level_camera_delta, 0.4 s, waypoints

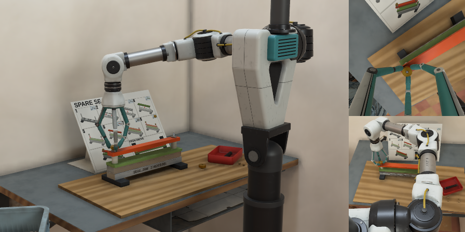R -215 525 1852, 0 100 0, 94 0 -35, 25, tips 0 -18 198, 18 7 199, -14 13 199. Base. Camera 674, 0 22 98, 100 0 0

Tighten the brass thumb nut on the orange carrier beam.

R500500501500622500485t500507498i484501496m508483496 B500500500
